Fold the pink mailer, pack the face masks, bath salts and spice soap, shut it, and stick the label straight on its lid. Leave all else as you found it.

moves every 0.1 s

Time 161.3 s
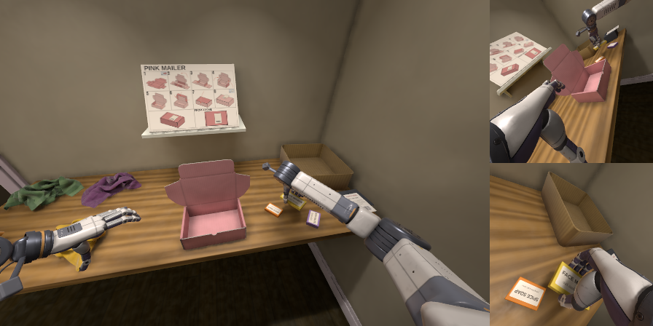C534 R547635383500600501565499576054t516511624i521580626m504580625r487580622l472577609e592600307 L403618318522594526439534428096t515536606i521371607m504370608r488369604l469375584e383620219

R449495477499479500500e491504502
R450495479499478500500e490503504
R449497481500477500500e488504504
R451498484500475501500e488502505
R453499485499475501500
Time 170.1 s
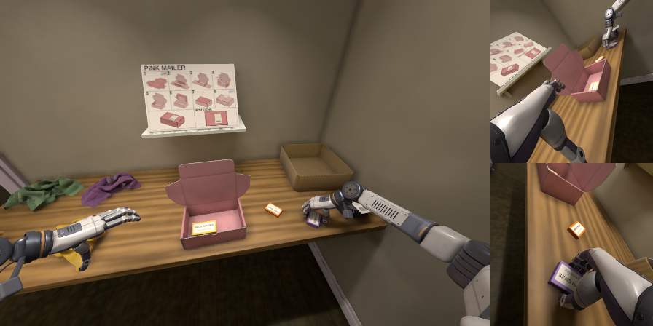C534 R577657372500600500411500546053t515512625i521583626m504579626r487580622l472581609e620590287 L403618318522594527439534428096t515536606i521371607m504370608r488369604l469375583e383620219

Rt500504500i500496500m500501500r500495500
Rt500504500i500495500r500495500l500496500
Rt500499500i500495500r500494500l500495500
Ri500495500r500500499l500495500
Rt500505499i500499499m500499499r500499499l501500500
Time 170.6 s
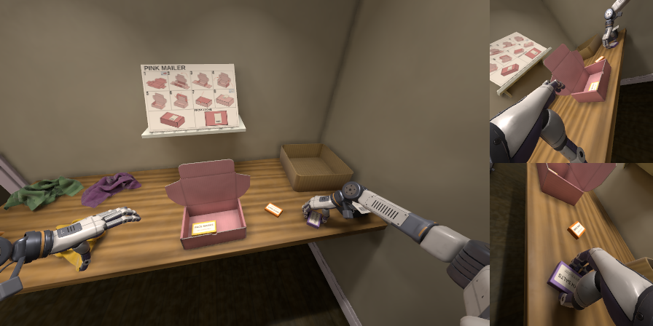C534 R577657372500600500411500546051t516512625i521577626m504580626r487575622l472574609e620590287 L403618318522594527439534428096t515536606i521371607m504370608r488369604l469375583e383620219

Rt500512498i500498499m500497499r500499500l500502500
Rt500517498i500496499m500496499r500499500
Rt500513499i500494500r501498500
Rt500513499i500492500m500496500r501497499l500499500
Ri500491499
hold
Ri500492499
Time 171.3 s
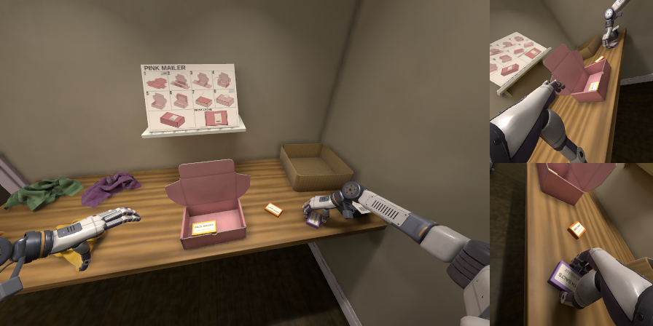C534 R577657372500600500411500546047t516516625i521577626m504577625r488576621l472574609e620590287 L403618318522594527439534428096t515536606i521371607m504370608r488369604l469375583e383620219

hold
R500496500
R499477500
R496457500
R483452499500505500500
R467460498500510500500
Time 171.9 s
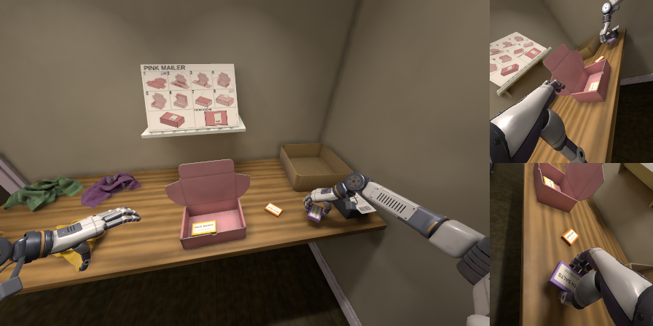C534 R573642371501600500413500550047t516516625i521577626m504577625r488576621l472574609e623584286 L402618318522594527439534428096t515536606i521371607m504370608r488369604l469375583e383620219

R453476498500514500500e500492504
R445487499500517501500e494498510
R442494498500518501500
R442495498500518501500
R442494498500518500500
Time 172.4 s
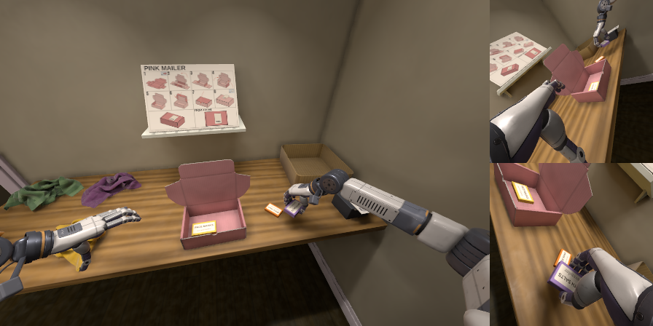C534 R548637370500600500429500570047t516516625i521577626m504577625r488576621l472574609e619586291 L403618318522594526439534428096t515536606i521371607m504370608r488369604l469375583e383620219

R443494498500518500500
R442494498500518500500
R443494498500518500500
R442494498500518500500
R442495497500517500500
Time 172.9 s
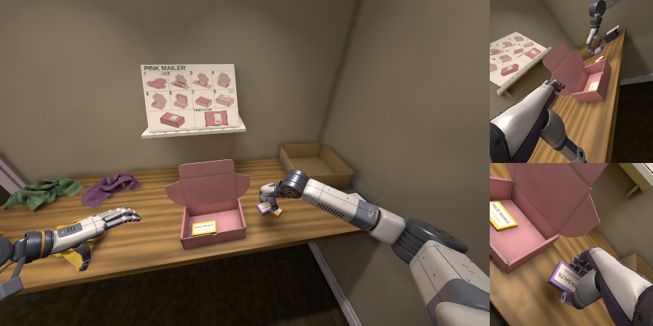C534 R519634369501600500454501589047t516516625i521577626m504577625r488576621l472574609e601595304 L402618318521594526439534428096t515536606i521371607m504370608r488369604l469375583e383620219

R443496496501515500500
R442497494501512500500e448510522
R442498492500510500500e447507519
R444501492500508500500e447506515
R449512492500506500500e452509508
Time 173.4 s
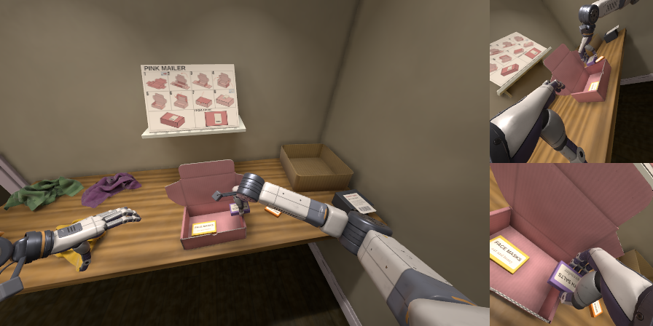C534 R487634365500600500475500597047t516516625i521577626m504577625r488576621l472574609e569601315 L403618318521594526439534428096t515536606i521371607m504370608r488369604l469375583e383620219

R457525494500505500500e459512502
R475541496500503500500e475517494
R491548498e491519489
R500539499e499515490
R501523500t499513498i500493499m501497499r500498500e500508494
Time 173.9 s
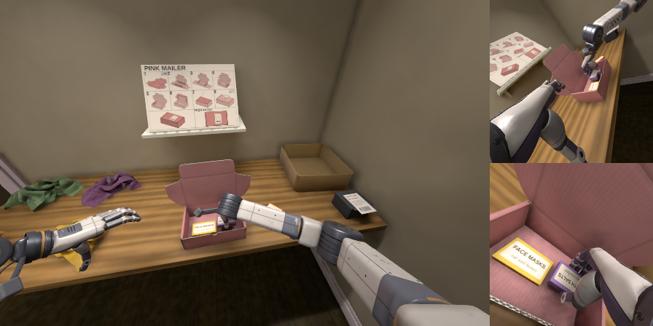C534 R478652364501600500479500598047t516516625i521577626m504577625r488576621l472574609e562608312 L403618318522594527439534428096t515536606i521371607m504370608r488369604l469375583e383620219

R501514500e500505497
R501512500e500504497
R501508500e500503498
R500502500e500501500
hold
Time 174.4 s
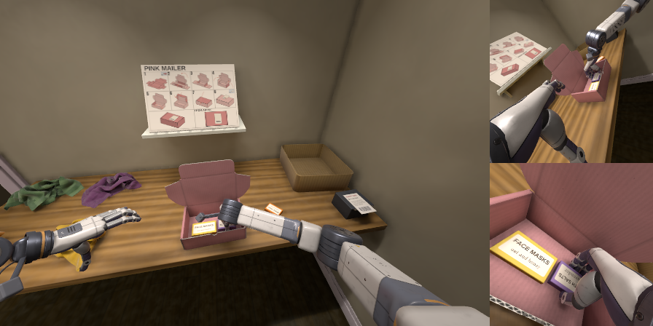C534 R478657364500600500479500598047t515516625i521577626m505577625r488577622l472574609e562610311 L402618318522594527439534428096t515536606i521371607m504370608r488369604l469375583e383620219

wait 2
Rt500507500i500497500m500499500r500499500
Rt501500500i500500501m500499500r500499500
Rt500498500i500502500m500502500r500502500l500502500
Rt500496500i500504500m500504500r500504500l500505500
Rt499490500i500510499m500511500r500508500l500513500
Rm500508500r500510500l500513500
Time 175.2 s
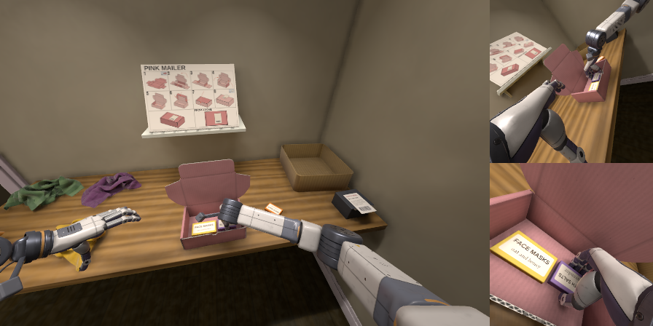C534 R478657364500600500479500598057t515510625i521583626m505583625r488581622l472581610e562609311 L403618318522594527439534428096t515536606i521371607m504370608r488369604l469375583e383620219

Rt500495500i500505500r500507500
hold
hold
hold
R500488500l500501500
R500466500
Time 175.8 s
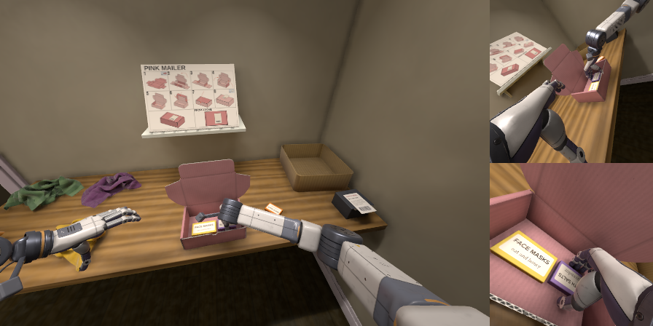C534 R478655364500600500479500598067t515505625i521588626m505588625r488588622l472590609e562609311 L403618318522594527439534428096t515536606i521371607m504370608r488369604l469375583e383620219

R504448501
R512446502500499500500e512478512
R526458504500498500500e525480507
R543475507500496500500e541486499
R555491508499494500500e550491491
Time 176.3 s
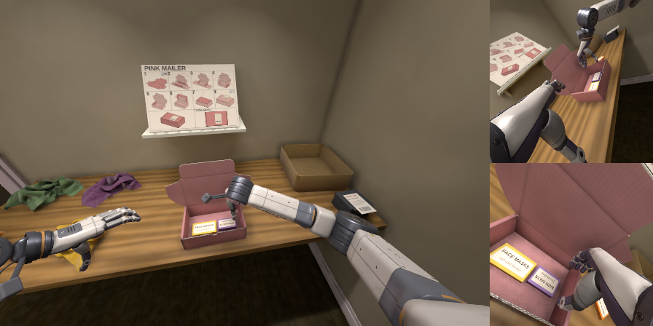C534 R488634365500600501476499597067t515505625i521588626m505588625r488588622l472589609e572601315 L403618318522594527439534428096t515536606i521371607m504370608r488369604l469375583e384620219

R559498509499493500500m499500500e554492485
R557500510500492500500e552490482
R556501511500490500500
R555501515500486500500
R552502520499481500500
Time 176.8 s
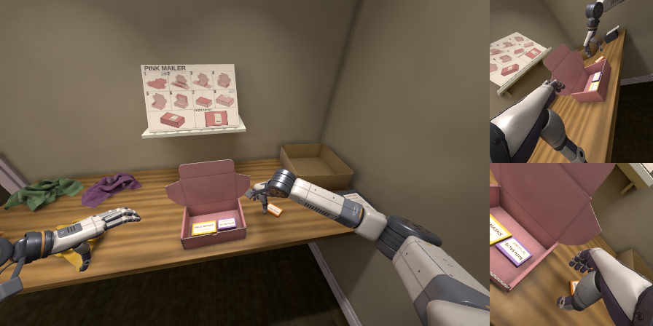C534 R517633371500600500459500591067t515505625i521588626m504588625r488588622l472589609e598595306 L403618318522594527439534428096t515536606i521371607m504370608r488369604l469375583e383620219

R543504523499478500500
R531506524500475500500
R520512523501475500500
R513522521501477500500
R508523514500484500500
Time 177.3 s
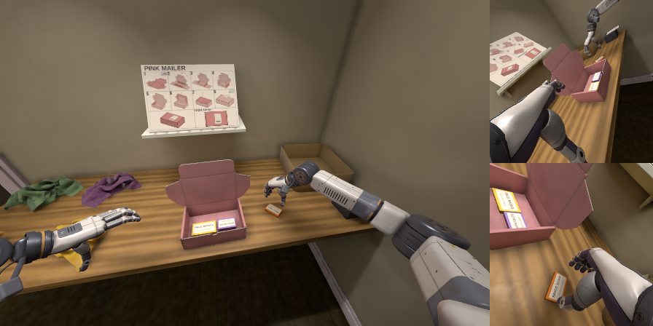C534 R532639383500600500426500568067t515505625i521588626m504588625r488588622l472589609e603592305 L403618318522594527439534428096t515536606i521371607m504370608r488369604l469375583e383620219

R504514506500492500500
R501504501
hold
hold
R500506500t500493499i500507499m500508500r500508500l500507497
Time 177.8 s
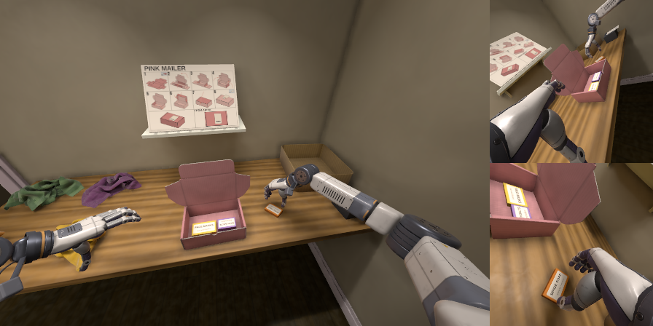C534 R533642385500600500422500562067t515505625i521588626m504588625r488588622l472589609e601593305 L403618318522594527439534428096t515536606i521371607m504370608r488369604l469375583e383620219

R501512500t500484499i500517499m500518500r500517500l500512495
R501516500500499500500t500485499l500511495
R501515500
R500515500t500497499r500503499l499505497
R500515500
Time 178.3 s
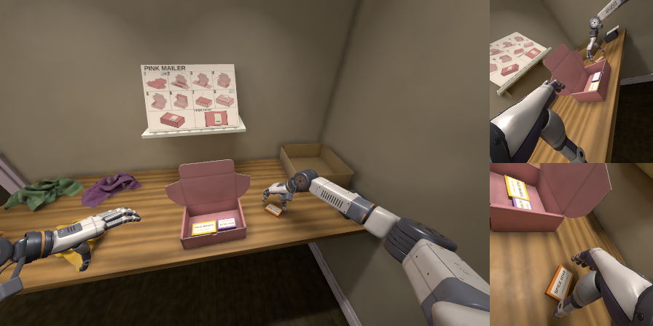C534 R533649385500600500421500561096t515489624i521604625m504605625r487605622l473599605e600595304 L403618318522594527439534428096t515536606i521371607m504370608r488369604l469375583e383620219

R500515500r500501500
R501516500
R500515500
R500514500
R500509500
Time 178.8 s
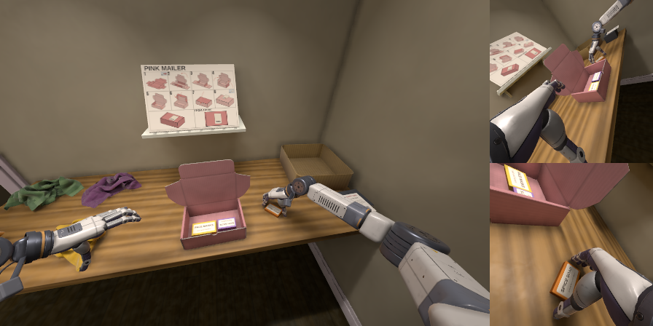C534 R533657385500600500421500562096t515488623i521604625m504605625r487606622l472600605e598599304 L403618318522594527439534428096t515536606i521371607m504370608r488369604l469375583e383620219

hold
hold
hold
Rt500509501i500495500m500495500r500495500l500495503
hold
Rt500508501m500495500r500495500
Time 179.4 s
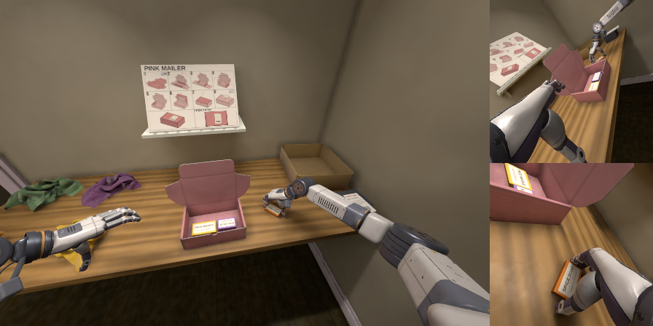C534 R533658385500600500421500562087t515496624i521596627m504601625r487602622l472596607e598599304 L403618318522594527439534428096t515536606i521371607m504370608r488369604l469375583e383620219

Rt500506500i500502499m500495500r500495500l500498501
Rt500506500m500495500r500495500l500496502
Ri500507498m500495500r500495500l500493502
Rt500506500i500508498m500495500r500495500l500496501
Rt500506500m500495500r500495500l500493501
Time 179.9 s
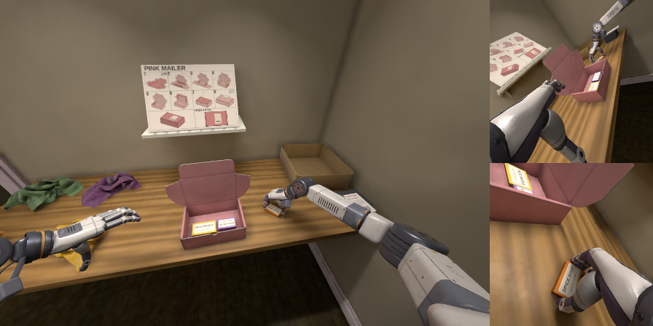C534 R533658385500600500421500562078t515504624i521601626m504594625r488594622l472589609e598599304 L403618318522594527439534428096t515536606i521371607m504370608r488369604l469375583e383620219

Rm500495500r500495500l500494500
Rt499502500i500501500m500499500r500501500l500504499
Rt499507500i500497501m500498500r500501500l500510498
Rt500513500i500494502m501497500
Rt500514500r500498500
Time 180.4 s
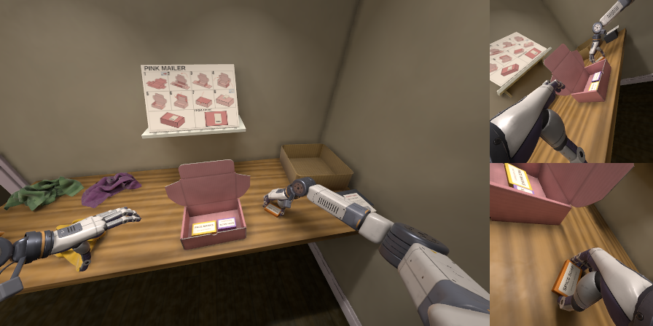C534 R533658385500600500421500562074t516508624i521599626m504594625r487594622l472594607e598599304 L403618318522594527439534428096t515536606i521371607m504370608r488369604l469375583e383620219

Ri500495501m500493500l500499500
Rm500492500
Rm500491500
Rr500496500
R500496500
R500478500e506488503
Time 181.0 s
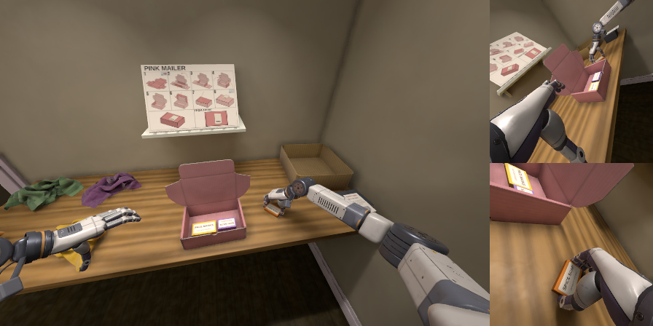C534 R533657385500600500421500561072t516508625i521596627m503594625r487593621l472593607e598599304 L403618318522594527439534428096t515536606i521371607m504370608r488369604l469375583e383620219

R499458499500501500500
R495450493500508500500
R490456485500515500500
R486469480500521500500
R482480479500524500500
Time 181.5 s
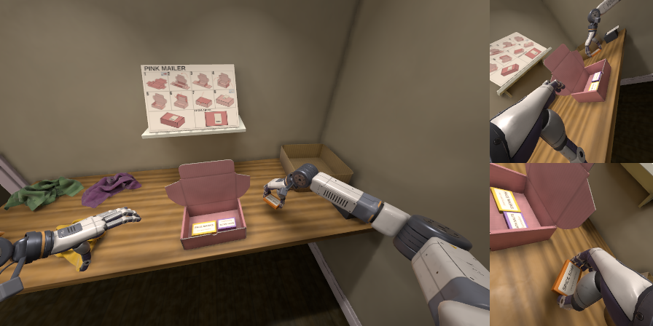C534 R530637380500600501433500575072t516508625i521596627m503594625r487593621l472593607e604591303 L402618318522594527439534428096t515536606i521371607m504370608r488369604l469375583e383620219

R472488478499525500500
R462491479500523501500
R453495482500519500500t498512499i499500500r501496500
R449498485500514500500
R446500488500510500500e456510520
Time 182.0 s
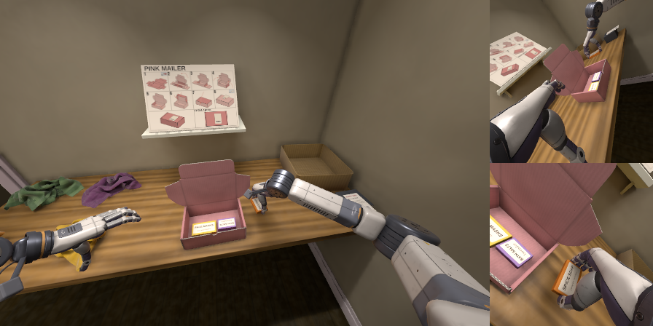C534 R508633369500600501466500594072t516508624i520597627m503594625r487593621l472593607e589598310 L403618318522594526439534428096t515536606i521371607m504370608r488369604l469375583e383620219

R446500489500507500500i500498501m501493500e454508519
R446500490500505500500e452506517
R446500490500503500500
R445500490500503500500
R446501490500503500500
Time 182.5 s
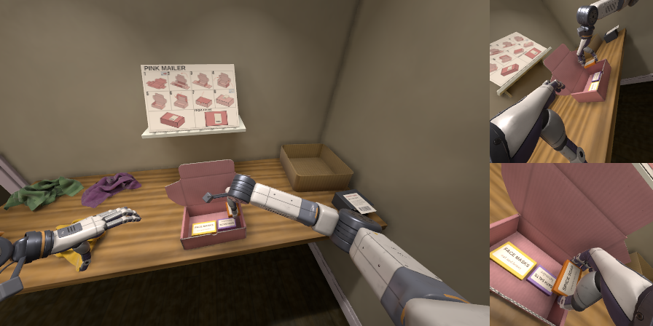C534 R483633364500600500474500596072t516508624i520596627m504594625r487593621l472593607e568600316 L403618318521594526439534428096t515536606i521371607m504370608r488369604l469375583e383620219

R446500491500503500500
R447501491500502500500e449497504
R449507491500502500500e452498500
R455517492500502500500e457502495
R471532495500502500500e472510490
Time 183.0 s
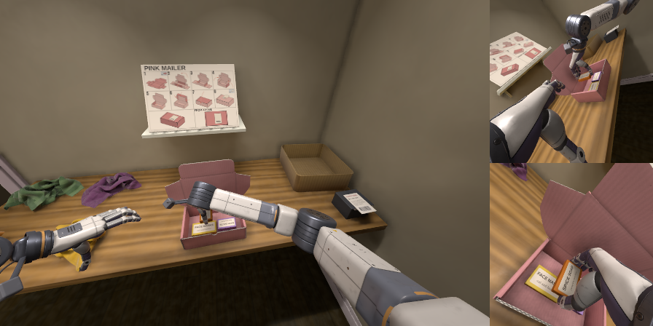C534 R457636359501600500478500598072t516508624i521596627m504594625r487593621l472593607e543600317 L403618318522594526439534428096t515536606i521371607m504370608r488369604l469375583e383620219

R487543498e488516488
R498538499e499514491
R501524500
R501514500501500501500
R500512500
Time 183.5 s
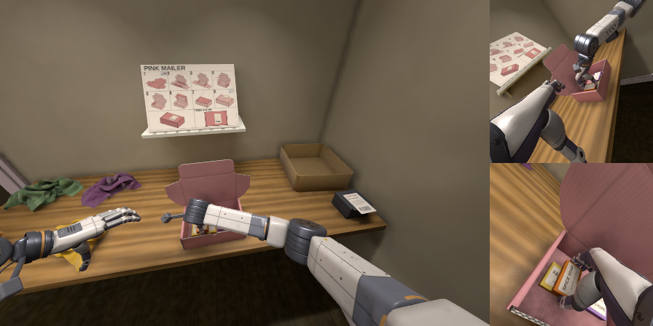C534 R453652359500600500479500598072t516508624i521596627m504594625r487593621l472593607e539606313 L402618318522594527439534428096t515536606i521371607m504370608r488369604l469375583e383620219

R500508499
hold
hold
hold
Rt499506500i500499500m500496500r500498500 Lt500493508i500512510m500511510r500512510l502509510
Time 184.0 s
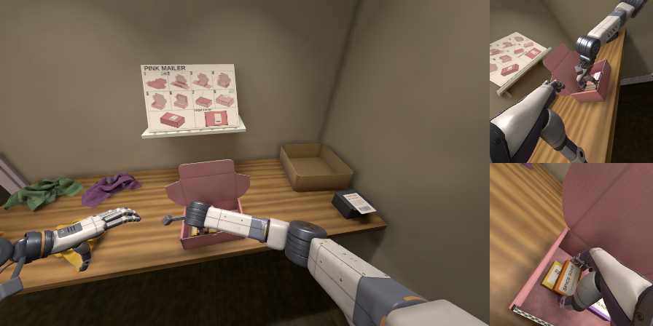C534 R453653359500600501479499598072t515508624i520597627m504594625r487593621l472593607e539606312 L402618318522594527439534428096t515536606i521371607m504370608r488370605l469375584e383620219

Rt500501500i500499500m500500501r500500501 Lt500488510m500512510
Rt500498500i500502499m500502500r500502500l500502499 Li500512509m500512509r500512509l502509509
Rt500496500i500505499m500504500r500504500 Lt500491505i500513508m500513508r500512508l501511509
Rt500486500i500511496m500509500r500509500l500509496 Lt500495503i500512507m500512507r500512507l500511508
Rt500486500m500507500r500507500l500507497 Lt500496502i500512506m500512505r500512505l500510507
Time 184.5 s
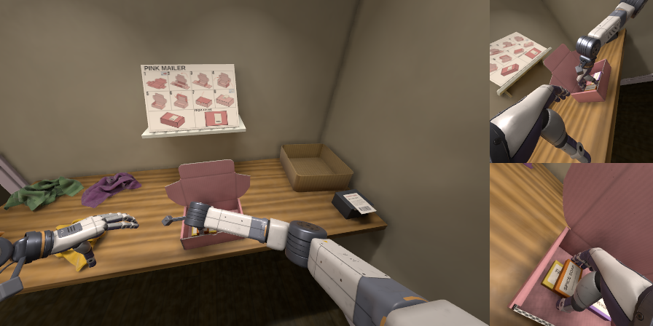C534 R453654358500600500479500598090t515497625i520603625m504601626r487601622l472599605e539606312 L403618318522594527439534428096t515521618i521392623m504391624r488391620l472393600e383620219

Ri500503499m500503500l500504498 Lt500497502i500511504m500512503r500512502l500510506
Ri501500500l500501500 Lt500495503i500510502m500510501r500510501
Ri501498501 Lt500492505i500511501m499513501r500513500l501505503
Rl500500501 Lt500493504i500512500m499512500r500513500
Lt500488503i500511500m500512500r500512500l500502501
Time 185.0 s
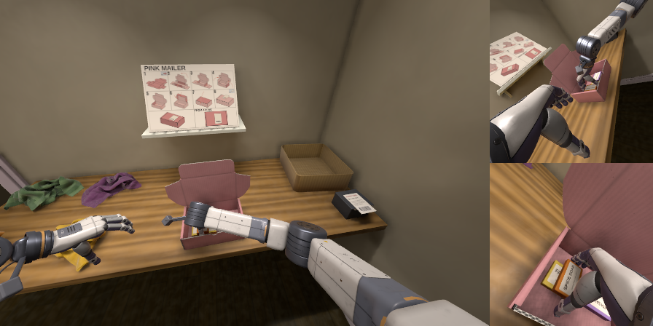C534 R453654358500600500479500598096t515491624i521602625m504602626r487602621l472601604e539606312 L403618318522594527439534428088t515513623i521410626m504410626r488411621l472402605e383620219

Lt500488502i500511500m500512500r500513500l500509504
Rl500501499 Li500511500m500512500r500512500l500509503
Lt500488500i500511500m500512500r500512500l501508502
Lt500489500i500512500m500511500r500510500l500512501
Lt500489500i500505500m500506500r500505500l500508499
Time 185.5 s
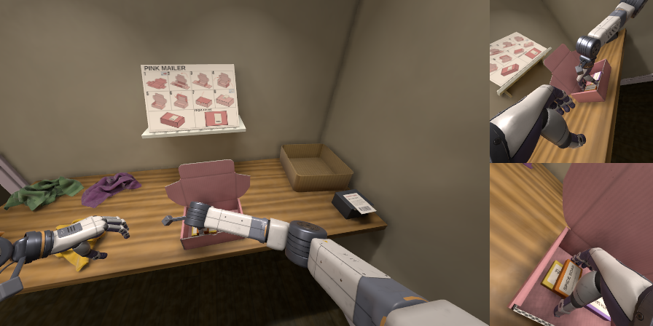C534 R453654358500600500479500598095t515491624i521602626m504602626r487602621l473598606e539606312 L403618318522594527439534428051t515494625i521428626m504428626r488428621l473418611e383620219

Lt500489500i500505500m500504500r500503500
Lt500489500l500508499
Lt500488500l500505500
Lt500497499i500502499m500501499l500505500
Lt501489498i500507499m500503499l500502500
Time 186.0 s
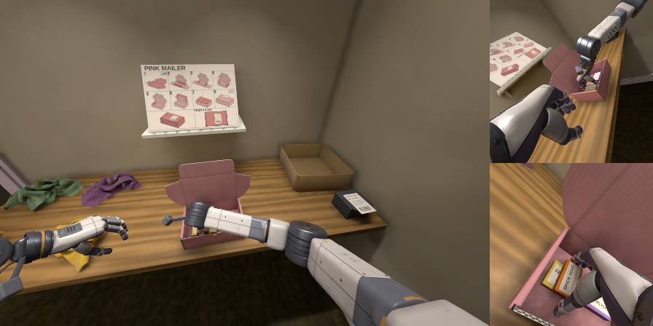C534 R453654358500600500479500598095t515491624i521602626m504602626r487602621l473598606e539606312 L403618318522594527439534428034t515480624i521432625m504431625r488430621l473427609e383620219

Lt500497500i500501500m500501500
Lt500489498i500504499m500502499
Lt499500501i500496501m500498501
hold
Lt500504501
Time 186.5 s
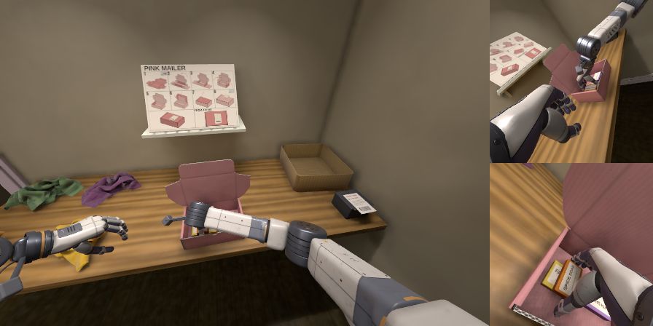C534 R453654358500600500479500598095t515491624i521602626m504602626r487602621l473598606e539606312 L403618318522594527439534428028t515475624i521431626m504431626r488430621l473428609e383620219

R500489500 L503502504499503501500i500499500m500499500
R500468500 L509504511499508502500
R501451501501500500500 L514506517498512503500
R502446501502500500500e503479513 L516507519498513503500
R506445500506500501500e508480513 L516507519498513504500
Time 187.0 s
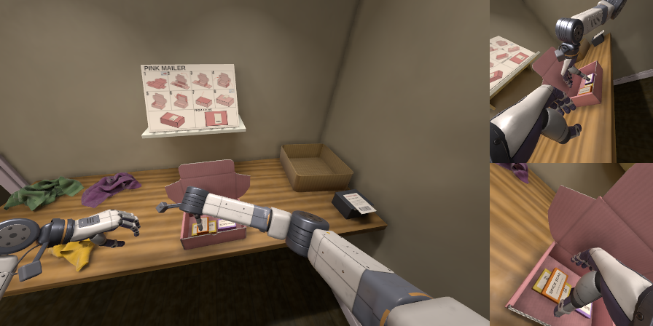C534 R454634359500600503479497598095t515491624i521602626m504602626r487602621l473598606e540601316 L408621325522596520427530439030t515476624i521431626m504430626r488430621l473428609e382618228

R511446500511500502500e515483511 L515507518498513504500
R515450499516500503500e519487509 L515507518498513504500
R516451500518500504500e521487508 L516507518498513503500
R516452500517499504500e520487507 L516507518498513503500
R516450502516499503500e519483508 L515507518498513504500
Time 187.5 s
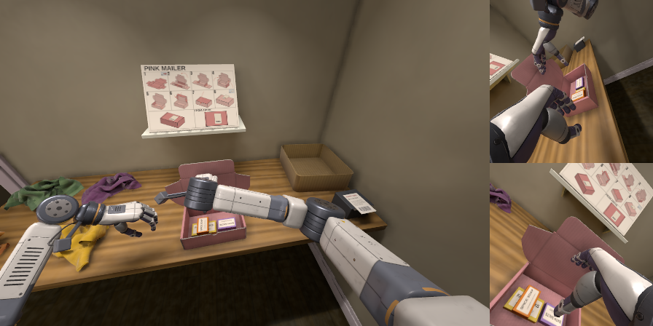C534 R462605360493594534480466592095t515491624i521602626m504602626r487602621l473598606e551591321 L416625335518598511412521459030t515476624i521431626m504430626r488430621l473428609e384615248

R514450505513497501500 L515508518498513504500
R511450510508495499500 L516507518498513503500
R508452518503494498500 L518509519498512503500
R505456527501493497500 L521512519498512504500
R500470537500495498500e501477506 L525516517498510503500
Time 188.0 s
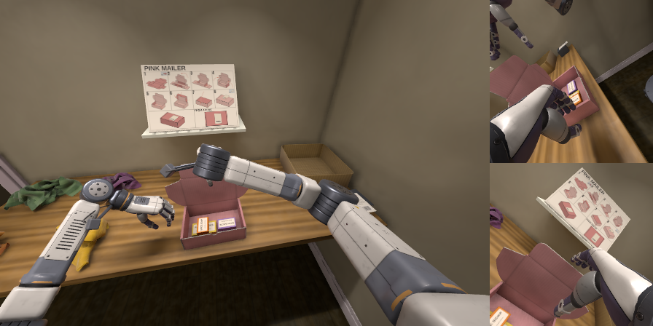C534 R465584369492591540470460587095t515491624i521602626m504602626r487602621l473598606e555582325 L425630343515599504404515476030t515476624i521431626m504430626r488430621l473428609e390613261

R494485547500497499500e495483504 L528519513499506502500
R493497540e491491502 L524517508
R495501521e494496501 L512510503
R498501505
hold
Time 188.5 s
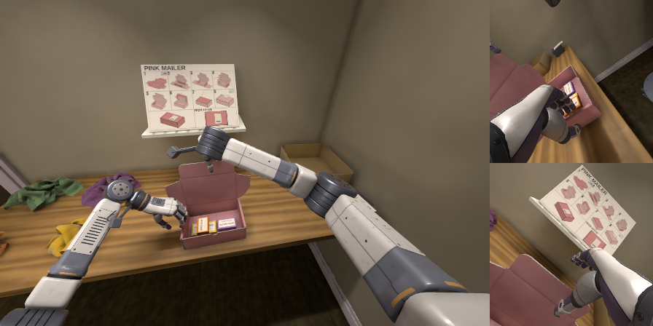C534 R463582382492592539469460586095t515491624i521602626m504602626r487603621l473598606e552576326 L432636346513599503403514479030t515476624i521431626m504430626r488430621l473428609e395614266

L500499499
Rt500506500i500496500m500495500r500494500l500494503
R500506501t500512501i500489500m500489500r500488500l500488504 L500504500
R499510500t500512500i500489500m500489500r500488500l500488503 L500508500
R499513499t500510500i500491500m500489500r500488500l499488501 L501510499
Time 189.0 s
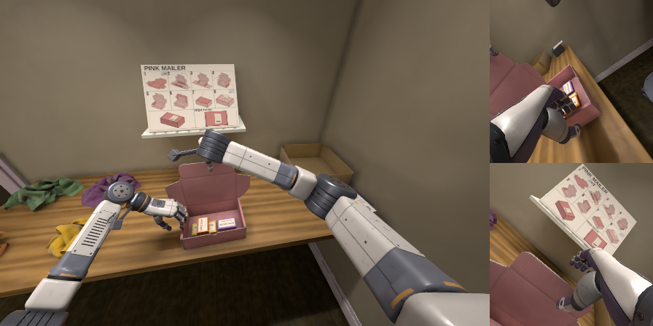C534 R463584382492591540469460586072t515504625i521590626m504591626r487590621l474583611e553578326 L432638346514599503403514479030t515476624i521431626m504430626r488430621l473428609e395615266

R500513500t500509500i500490500m500488500r500488500l499494499 L501510500
R501514500t500510500i500490500m500488500r500488500 L500510500
R500513500t500509500i500491500m500488500r500488500l500494499 L500510500
R500513500t500509499i500489499m500487499r500488500l500490500 L500511499
R499512501500499500500t500509500i500487500m500487500r500488500l500489500 L500514499
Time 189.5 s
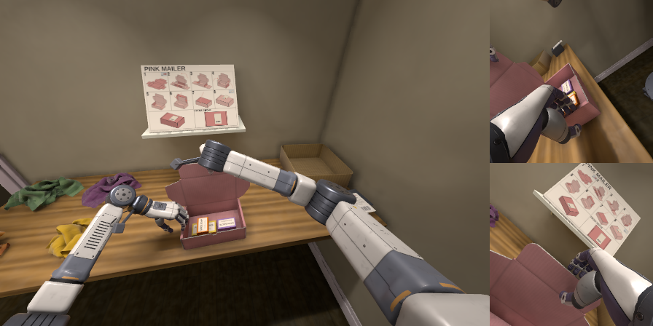C533 R463591382492591540469460586041t515517624i521574625m504572625r487571622l472571610e553582325 L433640346514599504403515479029t515476624i521431625m504431624r488430621l473428609e395616265

R499509502t500510500i500487500m500487500r500489500 L499514499
R499504502t500510500i500489500m500495500r500495500l500495500
Rt500511500m500496500r500496500 Li501498500m500498503
Rt500503499m500497499
Rt500504500m500498500 Lm500498504
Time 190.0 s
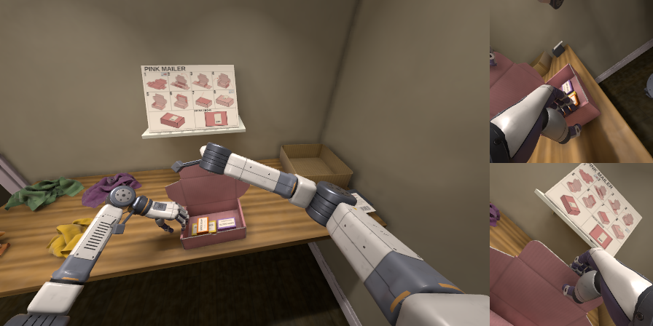C533 R463592382491591540468460586017t515530624i521561626m504561625r487562622l472564610e554583325 L433641346515599505403516480029t515476624i521432625m504432623r488430621l473428609e395616265

Rt500503499i500498499m500498499 Lm500497504
Rt500508498i500496498m500498499
R498502504t500501500i500501500m500501500 Lm500497505
Ri500502501m500501501 Li500498501m500496505
R498502504
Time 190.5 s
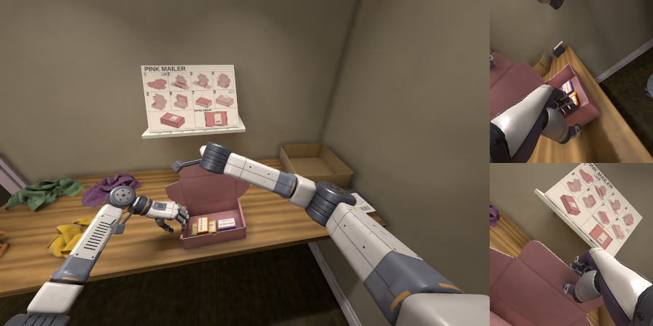C533 R463592382491591540468459586013t515533624i521561625m504561625r487562622l472564610e553583325 L433640347515599505403516480030t515476624i522430626m504432624r488430621l473428609e395616265

Li499500500m500495505
hold
Lm500494505
Rt500504500i500495500m500494500r500495500l500494500 Li500501500
hold
Rt500505500i500494500m500494500r500495500l500494499 Lm499493505
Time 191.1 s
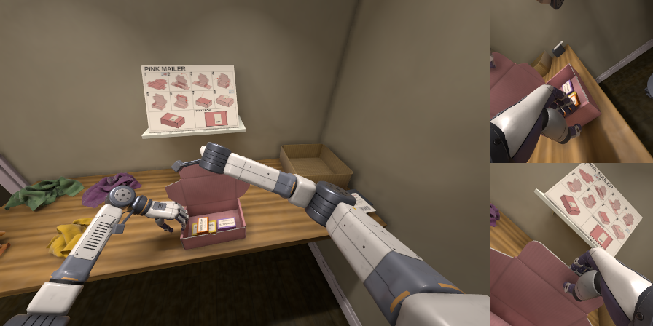C533 R463592383491591540468459586006t515536624i521557626m504556626r487558622l472559610e553583325 L433640347515599505403516480029t515476624i521431626m504432625r488430621l473428609e395616265

Rt500504500i500494500m500494500r500495500l500494499
Rt500504500i500494500r500495500l500495500 Lm499492505
Rt500502499i500498499m500499499r500493500l500494500
Rt501514494i499492496m501498497
Rt503526488i499487493m501495496 Lm500492505
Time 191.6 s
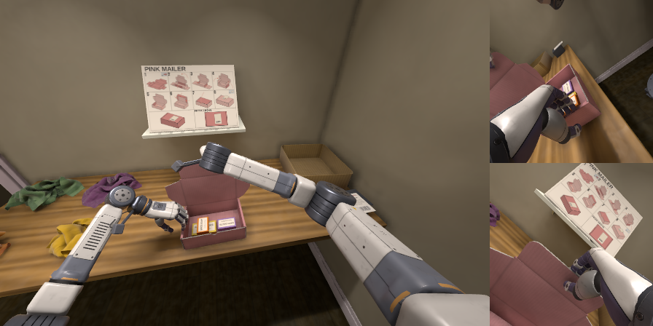C533 R463593383491591540468460586000t515538624i521553625m504552624r487550622l471552609e553583325 L433640347516599505403516480030t515476624i521431626m504432625r488430621l473428609e395616265

Rt504530485i499486493m501493496r501495498l501498499
Rt503529487r501494497l502497499 Lm500491505
Rt503528487m500494497
Rl501498499
hold
R498501502 Lm500491504
R500503494505501501500
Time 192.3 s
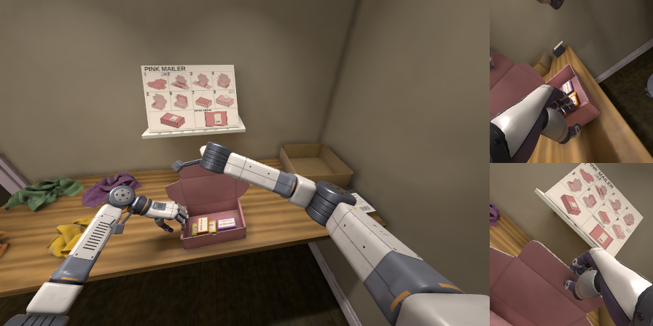C533 R463593382491591540468459586000t516539624i523552625m504551624r487549622l472552609e553583325 L433640346515599505403516479030t515476624i521431626m504431625r488430621l473428609e395616265

R502505483511501502500 Lm499490504
R504507475515500503500 Lm499491505
R505509473516500504500e517518493
R505510474516500504500e516517492
R504511475516500504500e513518491
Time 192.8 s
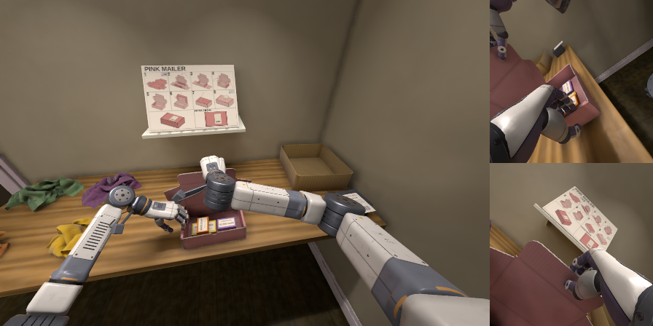C533 R466595369486575565472434570000t516539624i523552625m504551624r487549622l472552609e562592322 L433640346516599505403516480030t515476624i521431626m504430625r488430621l473428609e395616265

R503511479517501504500e510519491
R503510484518501504500
R501509489519500504500
R501509492519500504500
R500510494519500504500
